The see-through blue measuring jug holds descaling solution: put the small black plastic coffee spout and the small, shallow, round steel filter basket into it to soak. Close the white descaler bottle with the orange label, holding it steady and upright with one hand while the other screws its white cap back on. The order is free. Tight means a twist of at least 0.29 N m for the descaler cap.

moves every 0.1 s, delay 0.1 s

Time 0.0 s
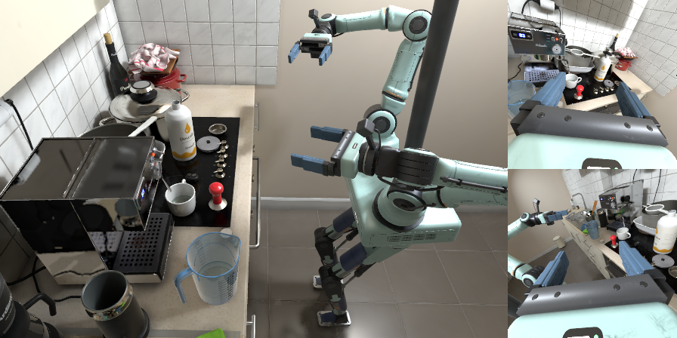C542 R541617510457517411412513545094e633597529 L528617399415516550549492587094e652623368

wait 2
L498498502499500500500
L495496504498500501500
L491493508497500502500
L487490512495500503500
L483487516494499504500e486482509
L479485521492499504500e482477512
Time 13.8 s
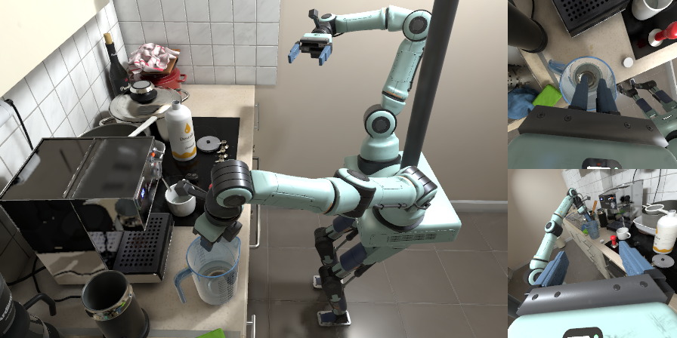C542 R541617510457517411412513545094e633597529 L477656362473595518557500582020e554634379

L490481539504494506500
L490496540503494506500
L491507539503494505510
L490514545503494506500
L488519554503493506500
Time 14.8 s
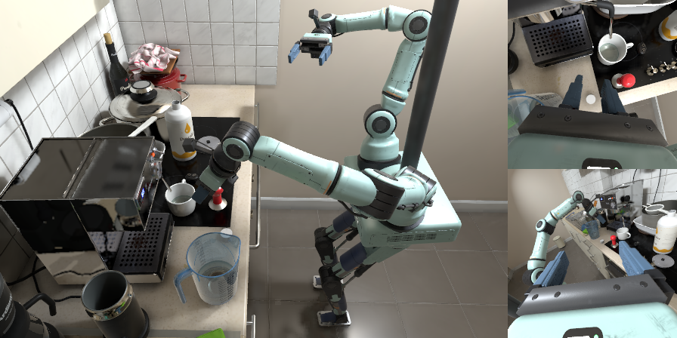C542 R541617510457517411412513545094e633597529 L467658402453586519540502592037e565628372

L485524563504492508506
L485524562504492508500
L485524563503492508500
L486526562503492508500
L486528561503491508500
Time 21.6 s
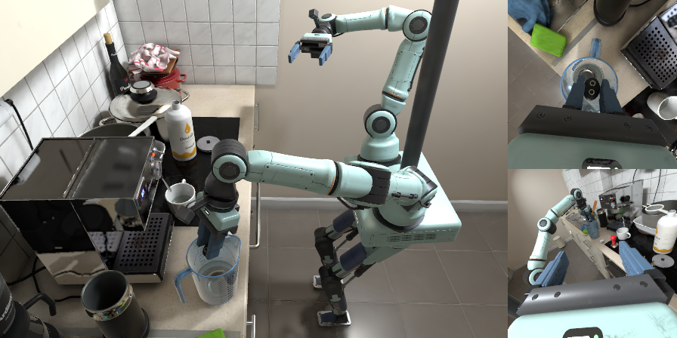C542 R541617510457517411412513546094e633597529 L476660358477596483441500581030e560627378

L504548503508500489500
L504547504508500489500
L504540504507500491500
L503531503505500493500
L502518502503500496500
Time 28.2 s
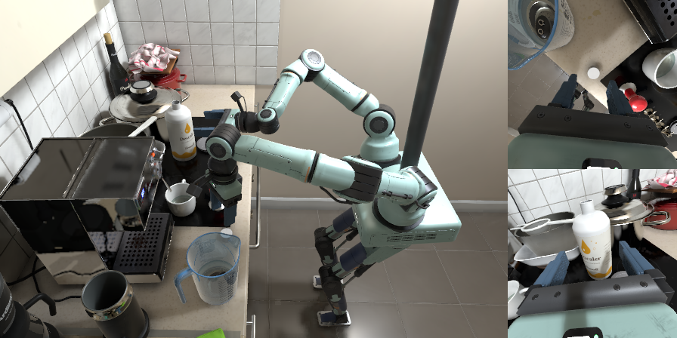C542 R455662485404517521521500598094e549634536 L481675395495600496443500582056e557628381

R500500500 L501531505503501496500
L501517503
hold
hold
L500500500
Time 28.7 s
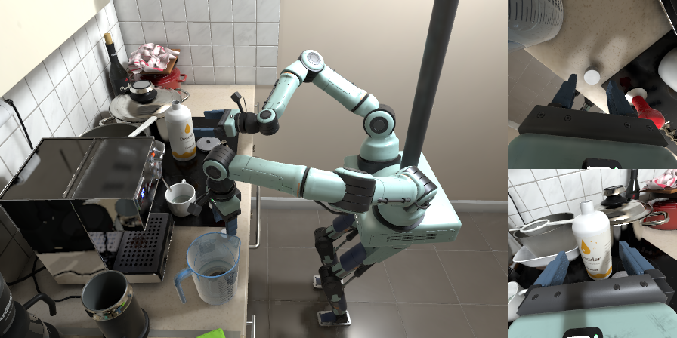C542 R455661485404517522522500598094e549634535 L482688397500600500443500582056e554633379

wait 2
R491503503 L500507500
R481505506 L501513499
R471507509 L501520499500499500500
R467507509 L500521499
R468505508 L501519500
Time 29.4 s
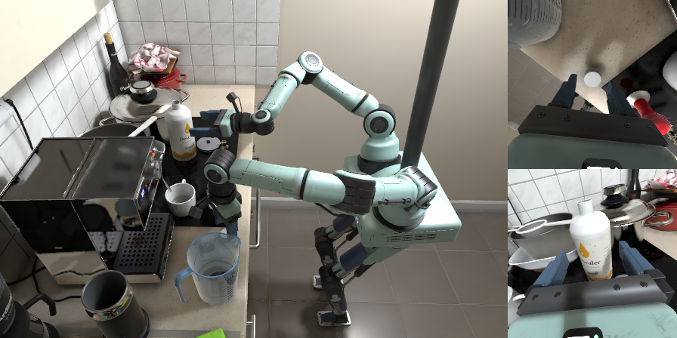C542 R450663487404517522522500598094e547636535 L482691397500600500443500582056e554634378

R471503507 L501516500
R473500507 L501510500
R474500507
R476500506
R479501505
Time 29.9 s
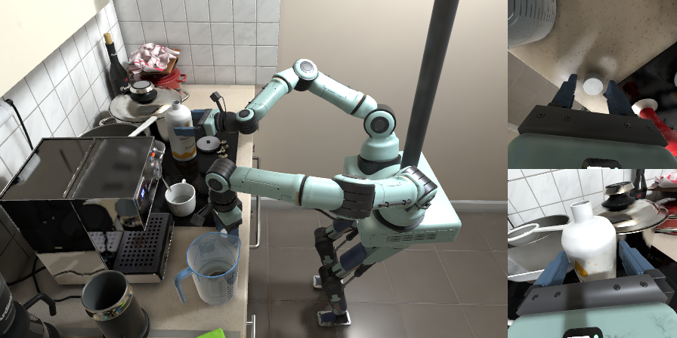C542 R437664490404517522522500598094e544641532 L482698397500600500443500582056e554636377

R486500503
hold
hold
hold
R500500500500500500492 L500500500500500500492
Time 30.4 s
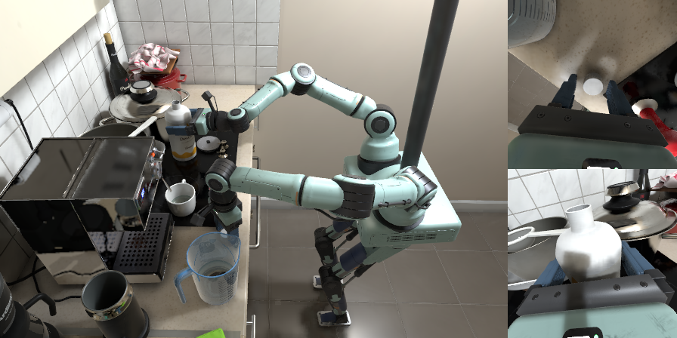C542 R432664491404517522522500598094e542644530 L482698397500600500443500582056e554636377

hold
R500500501500500500492 L500500500500500500492
hold
L500500500500500500492
hold
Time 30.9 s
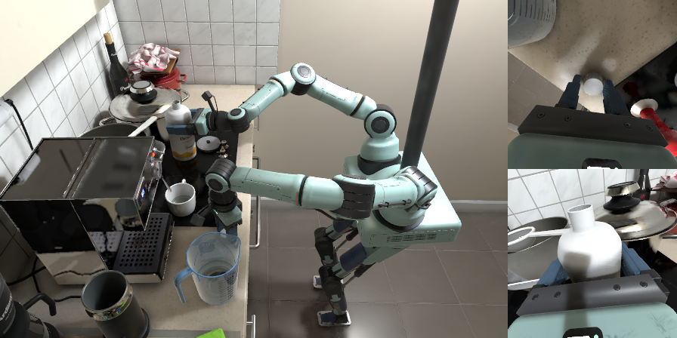C542 R432664491404517521522500598087e542644530 L482698397500600500443500582043e554636377

R500500501500500500492 L500500500500500500492
hold
R500499500 L500498500
R500491500 L499490500
R501482499 L499478500500500500492
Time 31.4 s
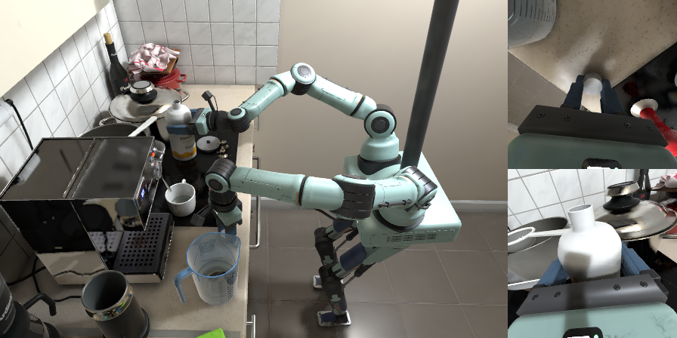C542 R432664491404517521522500598086e542644530 L482698397500600500443500582034e554636377

R507470495500497500500 L500463501
R515464487499494500500 L501451503500498501500
R529470476500489500500 L503443507500493501500e502484513
R540480467500484500500 L505442512500488500500
R548490460500480500500 L507450516500483500500
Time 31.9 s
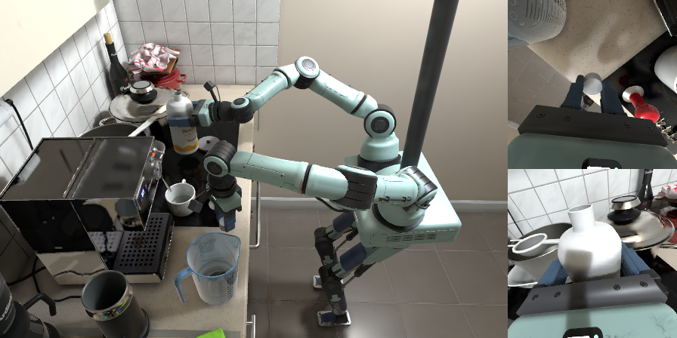C542 R436654488403518516516500599086e546637531 L482682397499600500441500581033e555631380

R552495457500479500500 L508461519500480500500
R554496456500478500500 L509470521500478500500
R555497455500478500500 L508474521500477500500
R554496456500478501500 L508476521500477500500
R555497455500478501500e517489512 L508476521500477500500
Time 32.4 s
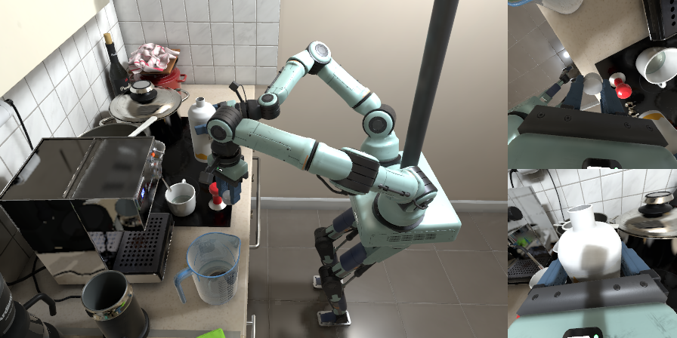C542 R457651470403518486486500599086e556627540 L485665405499600500420500560033e556625387

R555497455500478500500e515491511 L509476521500477500500
R555499456500478500500 L509475521500477500500
R553504458500478500500 L509475521500477500500
R549511462500479500500 L508476522501477500500
R541517468500481500500 L508476521501477500500
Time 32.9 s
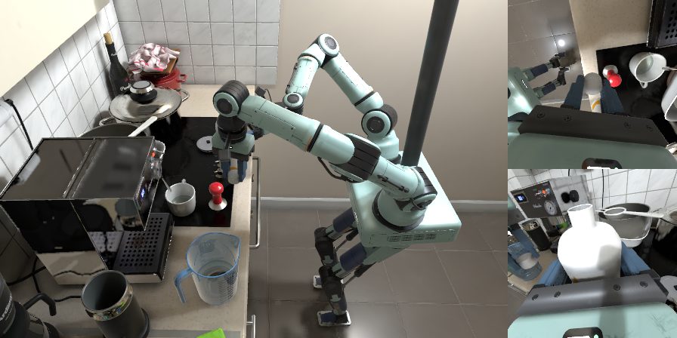C542 R481651452412518456455500589086e562623544 L489654414499600499405500530033e557620393

R533519474500484500500 L508475521500478500500
R524519482500488500500 L508475521500478500500
R517515487500491500500 L508475521500477499500
R509509493 L509476521500477499500
L508477521500477499500
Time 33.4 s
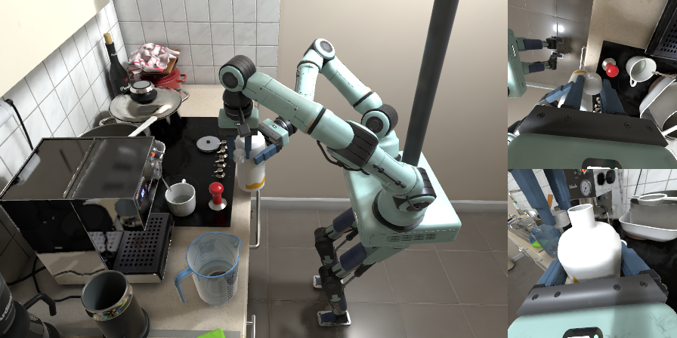C542 R495659441424518438437500577086e559629548 L492644423499600500400499497033e556617401

L508479519500480500500e503492527
L507482517500482500500e506489530
L507482516500484500500e509487531
L507484518500483500500e508489530
L508486521500482501500e509490527
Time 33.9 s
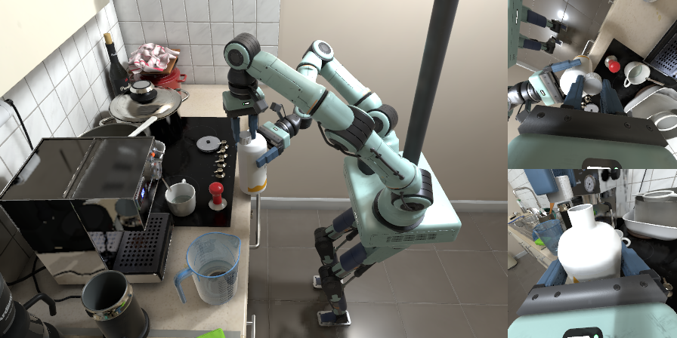C542 R496660440425518436435500576086e559630548 L495635431500600500405500468033e557614413

L509493524500483501500e510491519
L510498525500484500500e510492511
L510502523500487500500e508493505
L507503518500490500500e506494503
L504503511e504497501
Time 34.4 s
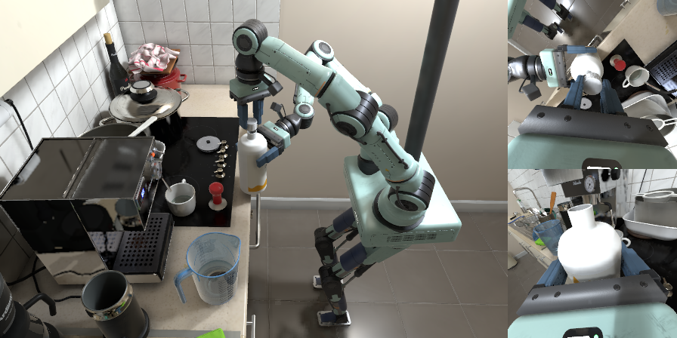C542 R496659440425518436435500576086e559630548 L499632441500600500416500446033e561610421

Le501499501
hold
hold
hold
hold
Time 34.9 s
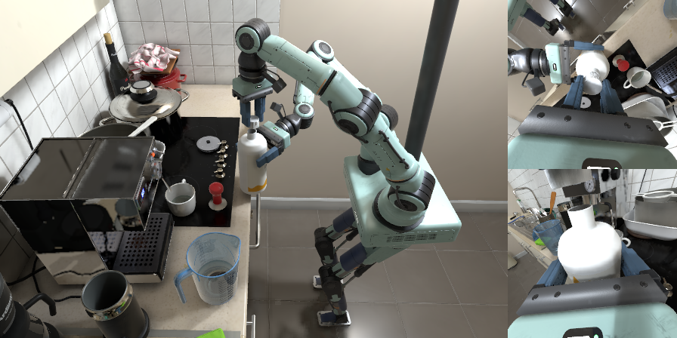C542 R496660440425518436435500576086e559630548 L500632444500600500419500442033e562609421

hold
hold
hold
hold
L499502500
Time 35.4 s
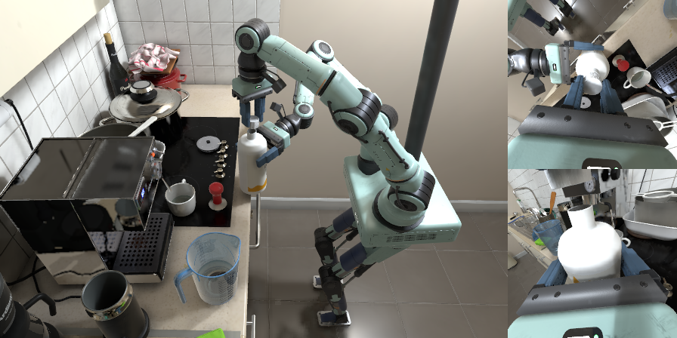C542 R496660440425518436435500576086e559630548 L500632444500600500418500442033e562610421

L498505500
L498507499
L499507500
L500506500
L500506500
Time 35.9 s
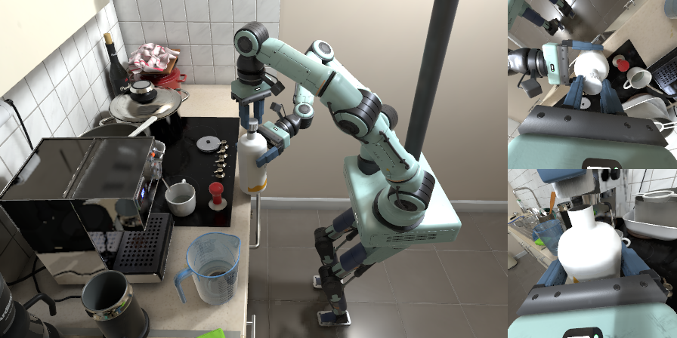C542 R496660440425518436435500576086e559630548 L499634444500600500419500442033e562609420

L500506500
L500507500
L500507500
L500507500
L500506500
